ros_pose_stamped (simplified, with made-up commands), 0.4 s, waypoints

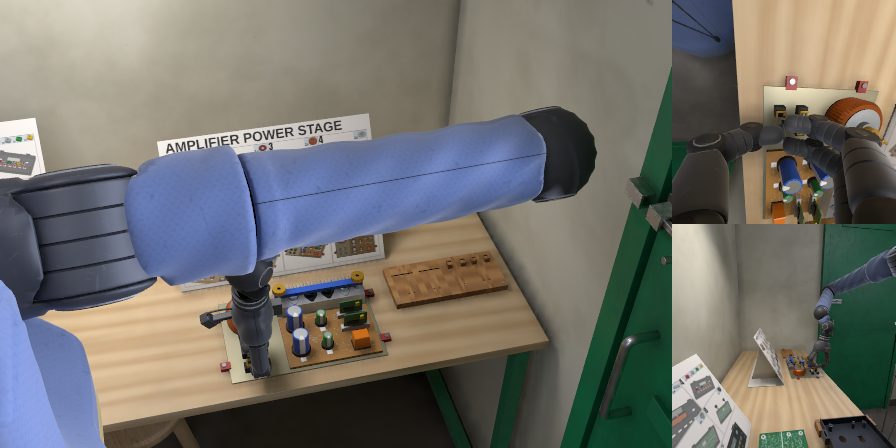R 384 -438 44, 18 -2 -98, 98 -4 19, 0, tips 0 -12 158, 15 10 160, -15 10 160. Base. Camera -591 -314 1180, 73 -20 -65, -27 -96 -1
pose: {position: {x: 0.3841, y: -0.4376, z: 0.0437}, orientation: {x: 0.720, y: 0.688, z: 0.060, w: 0.072}}
gripper: {position: 0.0000}
thumb: {thumb_x: 0.0000, thumb_y: -0.0120, thumb_z: 0.1584}
index: {index_x: 0.0152, index_y: 0.0099, index_z: 0.1597}
middle: {middle_x: -0.0152, middle_y: 0.0097, middle_z: 0.1596}
base: {forward: 0.0000, left: 0.0000, turn_left: 0.000}

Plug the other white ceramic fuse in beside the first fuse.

pose: {position: {x: 0.3829, y: -0.4375, z: 0.0357}, orientation: {x: 0.720, y: 0.688, z: 0.061, w: 0.069}}
thumb: {thumb_x: 0.0000, thumb_y: -0.0086, thumb_z: 0.1560}
index: {index_x: 0.0152, index_y: 0.0077, index_z: 0.1585}
middle: {middle_x: -0.0152, middle_y: 0.0078, middle_z: 0.1584}
base: {forward: 0.0000, left: 0.0000, turn_left: 0.001}
